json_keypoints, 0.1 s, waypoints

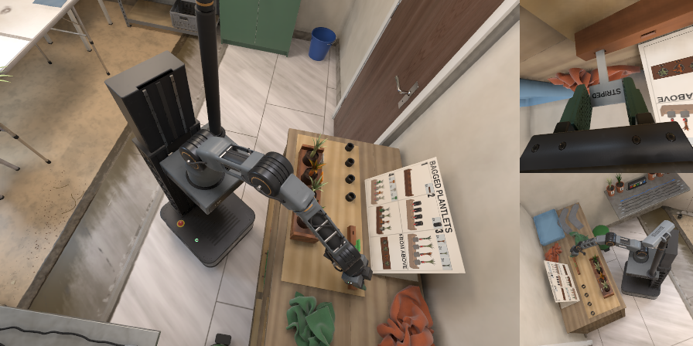R 756 93 106, 64 19 -74, -27 96 1, 44. Base. Camera 468 -260 965, -25 41 -88, 74 67 11
{"arm": {"points": [679.3, 69.9, 195.1, 765.0, 62.3, 105.7, 747.6, 123.4, 106.4]}, "base": [0.0, 0.0, 0.000]}

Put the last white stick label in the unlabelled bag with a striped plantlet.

{"arm": {"points": [675.1, 64.7, 255.3, 757.0, 84.9, 165.8, 728.7, 130.5, 166.3]}, "base": [0.2, 0.0, 0.000]}
